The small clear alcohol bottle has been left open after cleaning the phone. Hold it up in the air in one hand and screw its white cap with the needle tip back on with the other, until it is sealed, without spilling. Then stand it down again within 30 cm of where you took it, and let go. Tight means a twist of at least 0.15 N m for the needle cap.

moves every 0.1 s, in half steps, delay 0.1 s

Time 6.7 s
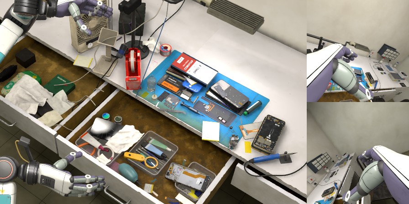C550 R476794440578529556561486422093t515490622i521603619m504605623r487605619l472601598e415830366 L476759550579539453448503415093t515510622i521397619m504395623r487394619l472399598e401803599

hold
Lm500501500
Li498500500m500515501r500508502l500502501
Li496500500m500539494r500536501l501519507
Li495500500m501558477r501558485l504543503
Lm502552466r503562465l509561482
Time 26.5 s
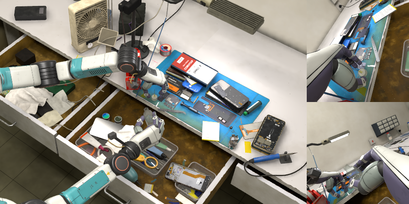C550 R518845525505524597594465504027t516524622i522566623m504566623r488565620l472562608e433837424 L524871573500600500402500480033t515477622i523428623m506428623r491469578l482468570e422846573

L498510499
L500504500
hold
hold
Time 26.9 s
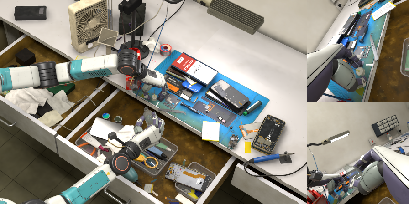C550 R518845525505524597594465504027t516524622i522566623m504566623r488565620l472562608e433837424 L524873573500600500402500480033t515477622i523428623m506429623r491469578l482468570e421847572

Lt500498500i500501500m500501500
Lt500495500i500504500m500504500
hold
Lt500495500i500504500m500504500
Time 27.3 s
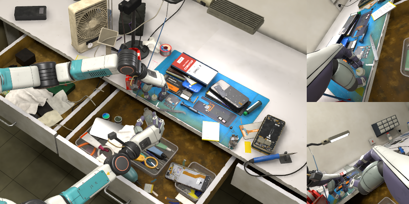C550 R518845525505524597594465504027t516524622i522566623m504566623r488565620l472562608e433837424 L524873573500600500402500480029t515474622i523430623m506431623r491469578l482468570e421847572

Lt500496500i500504500m500504500
Lt500496500i500504500m500504500
Lt500496500i500504500m500504500
Lt500495500i500504500m500504500
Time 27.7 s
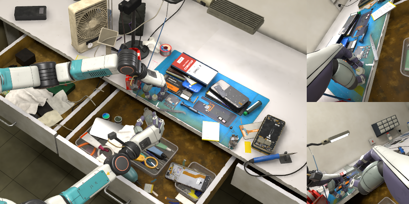C550 R518845525505524597594465504027t516524622i522566623m504566623r488565620l472562608e433837424 L524873573500600500402500480020t515470622i523435623m506435623r491469578l482468570e421847572

Lt500495500i500505500m500502501
L500500500t500500499m500499500
Lt500495498i500501500m500502499
Lt501486495i499504499m500506497r500501497l501500498
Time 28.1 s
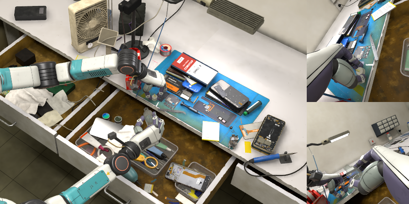C550 R518845525505524597594465504027t516524622i522566623m504566623r488565620l472562608e433837424 L524873573500600500402500480018t515470623i524438623m506437623r491469578l482468570e421847572

Lt502478492i499508498m500510496r500501496l502501496
Lt502478491i499511497m499511495r500501496
Lt502480492r500501496l502501496
Li498511497r500501496l501501496
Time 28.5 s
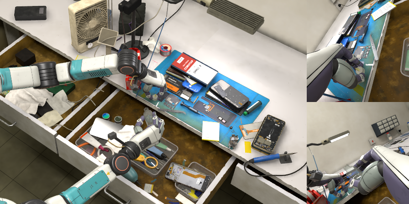C550 R518845525505524597594465504027t516524622i522566623m504566623r488565620l472562608e433837424 L524873573500600500402500480014t515467621i524438623m506437622r492470575l483469566e421847572

Lm500511496r500501496
Lr500501496l501501496
Lr500501496l501500497
hold
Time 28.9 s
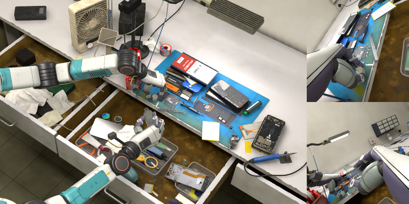C550 R518845525505524597594465504027t516524622i522566623m504566623r488565620l472562608e433837424 L524873573500600500402500480014t515467622i524438623m506438622r492471571l484470561e421847572

Lr500501496l500500498
hold
Lr500500496l500499498
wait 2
L498494499r500500497
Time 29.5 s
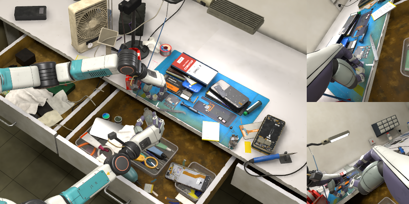C550 R518845525505524597594465504027t516524622i522566623m504566623r488565620l472562608e433837424 L524873573500600500402500480014t515467622i524438623m506438623r492472566l483469557e421847572

L498474499
L500448500500498500500
L499422497500488500500
L496408492498474499500
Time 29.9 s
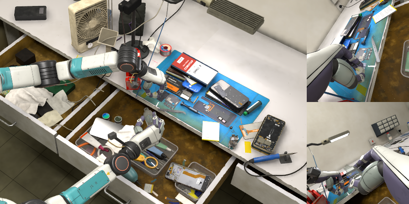C550 R518845525505524597594465504027t516524622i522566623m504566623r488565620l472562608e433837424 L524868573500600500402500479014t515467622i524438623m506438623r492472565l483469557e422846573

L492404478493456496500
L489408465489440494500
L484412453487428494500
Rt501532487i498480494m501490496 L483418450485424493500
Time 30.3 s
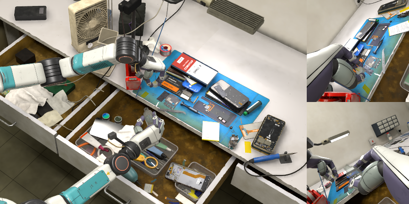C550 R518845525505524597594465504027t516524622i522566623m504566623r488565620l472562608e433837424 L523848568503600496413501450014t515467622i524438623m506438623r492472565l483469557e429841570

L485440457487438496500
L489462465488454498500e532474481
L492472466488462498500e511434537
L489474469488464498500e498398569
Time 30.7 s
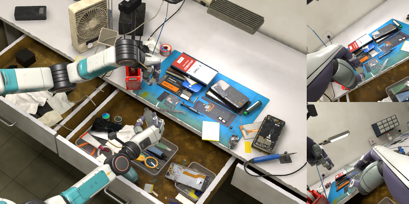C550 R518845525505524597594465504027t516524622i520566623m505566623r488565620l472562608e433837424 L520834559511599489446497416014t515467622i524438623m506438623r492472565l483469557e439838562

L484476472485462499500e496388562
L485478468484460499500e501394540
L486480466484456499500e504396525
L485480463481454500500e508408509
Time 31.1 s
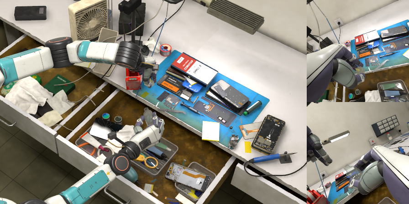C550 R518845525505524597594465504027t516524622i520566623m505566623r488565620l472562608e433837424 L518829551517597484472489405014t515467622i524438623m506438623r492472565l483469557e439815574

L483486456478446503500e513416492
L480494447475438504500e520422479
L480502445477436505500e519440475
L483508450478442508500e517462474
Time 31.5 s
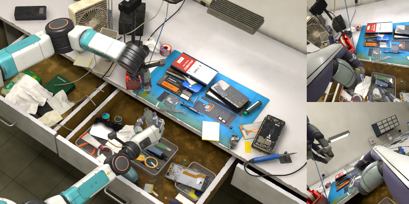C550 R518845525505524597594465504027t516524622i520566623m505566623r488565620l472562608e433837424 L515826541524594478512474404014t515467622i524438623m506438623r492472565l483469557e442796573

L486510460480452508500e516476476
L488508466485464506500e509482484
L492504478491478503500e505490491
hold
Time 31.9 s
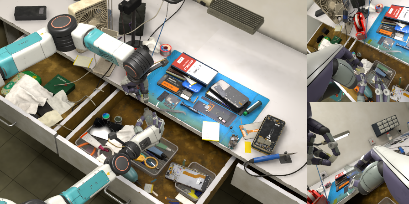C550 R518845525505524597594465504027t516524622i520566623m505566623r488565620l472562608e433837424 L512828532529592475547464420014t515467622i524438623m506438623r492472565l483469557e445790568

hold
hold
L501508496502500501500
L504518495504498499500e504494493
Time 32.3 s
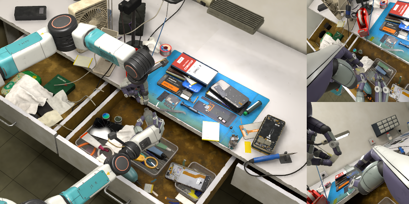C550 R518845525505524597594465504027t516524622i520566623m505566623r488565620l472562608e433837424 L512828531530592474550462422014t515467622i524438623m506438623r492472565l483469557e446789568

L504522493506498500500t503481493i498511497e505494491
L504518493506498500500e508496488
L504516493e505496491
L504514495503500499500e504494493
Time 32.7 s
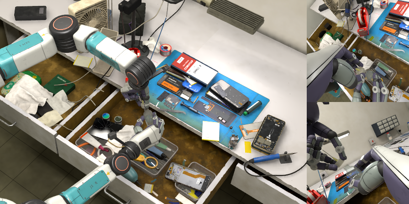C550 R518845525505524597594465504027t516524622i520566623m505566623r488565620l472562608e433838424 L513833530530593479551466421014t516467622i524438623m506438623r492472565l483469557e447789566

L500510500e501494498
L501506503e503492497
L503500503
L504498501
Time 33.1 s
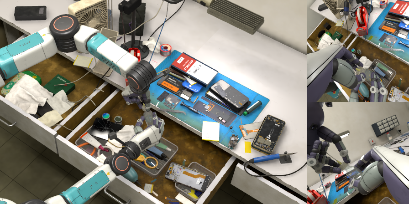C550 R518845525505524597594465504027t516524622i520566623m505566623r488565620l472562608e433838424 L514835529530593480551466421014t516467622i524438623m506438622r492472565l483469557e447787565

L503498499
L501498496
L499498496502500501500
L497500497
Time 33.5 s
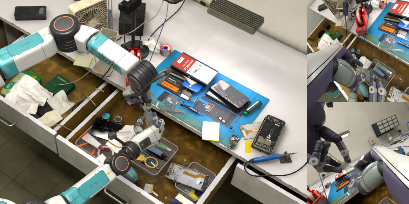C550 R518845525505524597594465504027t516524622i520566623m505566623r488565620l472562608e433838424 L515835529530593480551466421014t516467622i524438623m506438622r492472565l483469557e448787565

L496502499t500481493
L496502501
L499500502
L502500501
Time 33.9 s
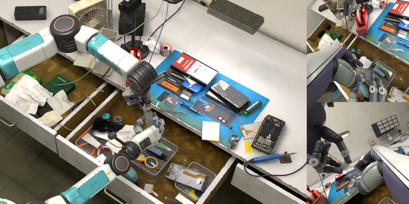C550 R518845525505524597594465504027t516524622i520566623m505566623r488565620l472562608e433838424 L514836529530593480551467421014t516467622i524438623m506438623r492472565l483469557e448787564

Rt500532488r500493498 L502502501
L500504500
hold
hold
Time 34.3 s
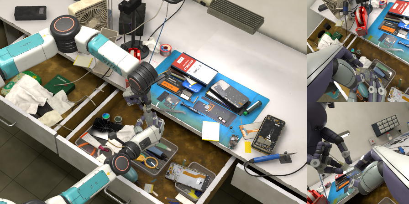C550 R518845525505524597594465504027t515524622i520566623m505566623r487565620l472562608e433838424 L515836529530593480551467421014t515468622i524439623m506438623r492472565l483469557e448787564

hold
L500498500506520496500
L500498500514542490500
L498498499522566484500
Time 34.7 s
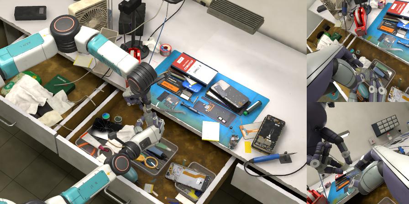C550 R518845525505524597594465504027t515524622i520566623m505566623r487565620l472562608e433838424 L515836529530593480546468417014t515468622i524439623m506438623r492472565l483469557e448787565

L500500500527586482500e469496542
L500500500530594480500
L498498499530596479500t503480493i498511497
L498500499530596479500e444510559
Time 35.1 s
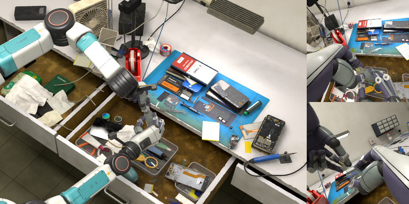C550 R518845525505524597594465504027t515524622i520566623m505566623r487565620l472562608e433838424 L515836529530593480487483402014t515468622i524439623m506438623r492472565l483469557e441787573

L500500500530596479500
L498498499530596480500
L498500499530594480500
L500500500528596478500
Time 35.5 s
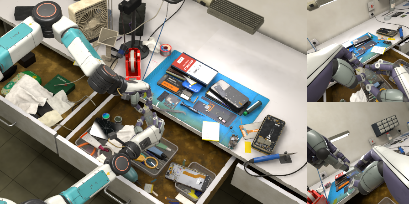C550 R518845525505524597594465504027t515524622i520566623m505566623r487565620l472562608e433837424 L515836529529594480424510436014t517468622i524439623m506439622r492472565l483469557e428791586

L498500499528594480500
L497500501525582483500t500480492m500509496
L500500500520568485500
L500500500520562485500
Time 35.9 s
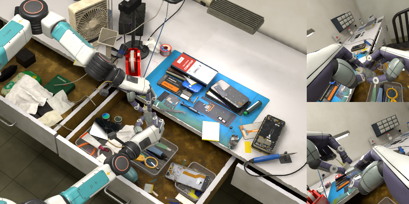C550 R518845525505524597594465504027t515523622i520566623m505566623r487565620l472562608e433837424 L514837529529594481405530502014t517468622i524439623m506439622r492472565l483469557e415795594

L500500500517558487500
L500498500516552489500
Re501500498 L500498500516548489500e505492497
L500500500516548491500
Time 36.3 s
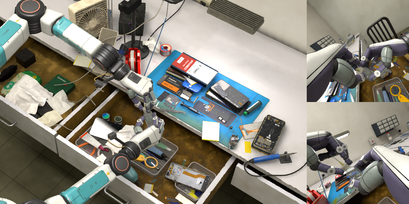C550 R518845525505524597594465504027t515523622i520566623m505566623r487565620l472562608e433837424 L514837529529594480418535545014t516468622i524439623m507439622r492472565l483469557e413796595

L500500500516552489500
Re500500500 L498500499516556489500e523510489
L498498499517558487500
L498500499522566486500e539514477
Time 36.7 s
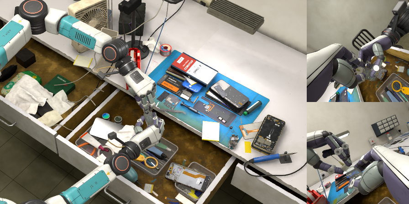C550 R518845525505524597594465504027t515523622i520566623m505566623r487565620l472562608e433837424 L515837529529594481445533576014t516468622i524439623m507439622r492472565l483469557e416796593

L501500498527582482500
L501500498530594480500
L498498499530596479500
L498500499527586482500
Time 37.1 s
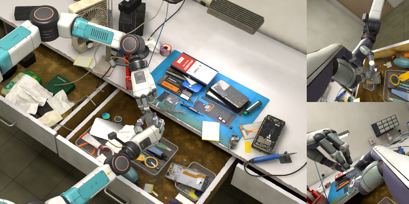C550 R519845525505524597594465504027t515523622i520566623m505566623r487565620l472562608e434838424 L515837529530593480502520598014t516468622i524439623m507439622r492472564l483469557e428798586

L500500500523566487500
L500500500516542491500e532486467
L498498499508518496500
hold
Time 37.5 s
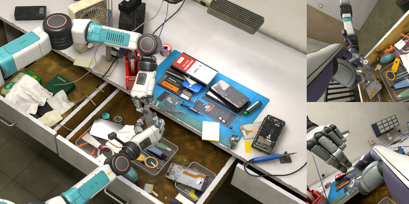C550 R519845525505524597594465504027t515523622i520565623m505566623r487565620l472562608e433838424 L515837529530593480551502586014t516468622i524439623m507439622r492472564l483469557e439796577

L499502502502500501500
hold
L498498499
Lt499480492e500486500
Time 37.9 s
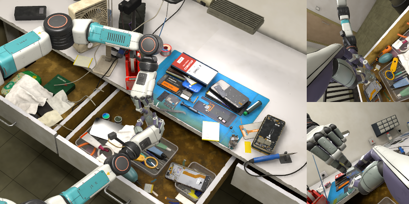C550 R518845525505524597594465504027t515523622i520565623m505566623r487565620l472562608e433838424 L515837529530594480552501585014t516468622i524439623m507439622r492472564l483469557e439796576

Ri500481495m500491497r501492497 Le496476501
Le498476499
Le503478497
Lt500489496i499506498m500505498r500500499
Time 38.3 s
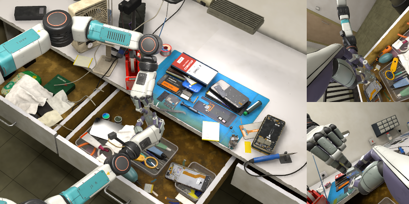C550 R518845525505524597594465504027t515523622i520565623m504566623r487565620l472562608e433837424 L514837529530593481552501585014t515468622i524439623m507438622r492472564l483469557e439792576

Rt501533487r501494498 L500498500500502500500t500499500i500501500m500501500r500500499
Lt500501500i500499500m500499500r499500500
Li500499500r499500500
Li500499500m500499500r500500499
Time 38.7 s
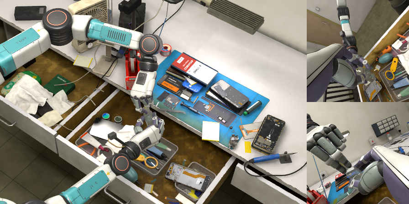C550 R518845525505524597594465504027t515523622i520566623m504566623r488565619l472562608e433838424 L514837529529594480553501585017t515470623i524438623m507438623r492472565l483469557e439790576

Lt500500499i500499500m500499500r500500499
Lt500504500i500495500m500495500
Lt500509500i500491500m500490500r500499506l500500506
L498498499497490501500t499508500l500500505
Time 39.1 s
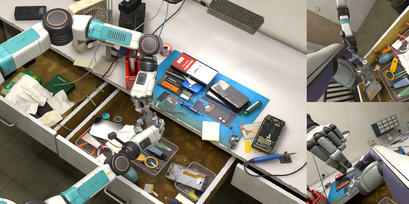C550 R518845525505524597594465504027t515523622i521565623m504566623r488565619l472562608e433838424 L515837529529594480553501585020t516471622i524436623m507436623r492472565l483469557e439790576

L498498499492470506500t500504500m500495500l499499509e480498523
L500498500484448511500r499499503l500500504
L500498500476426515500m500501500r499499503l500500503
L499498502471412518500r499499503l500499502
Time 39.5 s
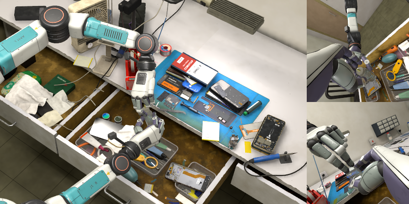C550 R518845525505524597594465504027t515523622i521565623m504566623r488565619l472562608e433838424 L515837529529594481533509594035t515478622i524428623m507427623r492470572l482469564e435791580

L497498501470406520500r500499503l500499502e428510556
L498498499473412518500r500499503l500499502
L498498499477428513500r500499503l500499503
L500500500479440512500l500500504
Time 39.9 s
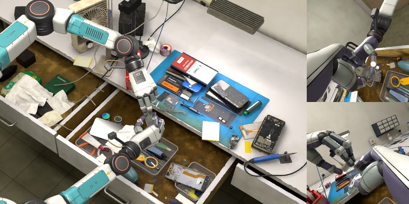C550 R518845525505524597594465504027t515523622i521565623m504566623r488565619l472562608e433837425 L515837529529594481466528590034t515477622i524428623m507428623r491469575l482468566e421793591

L500498500481444513500l500500504
L498498499484448511500l500500502
L498498499484452509500
L500498500484454509500
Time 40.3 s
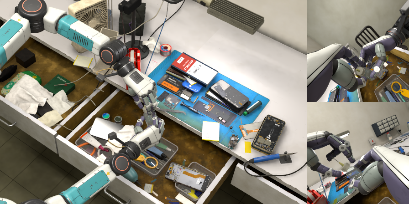C550 R518845525505524597594465504027t515523622i521565623m504566623r488565619l472562608e433837425 L515837529529594481430535562034t515477622i524428623m507428623r491468578l482468570e414794594

Rt502533487 L500498500486454510500
L500500500485450512500
L500498500484444511500
L500498500482442511500
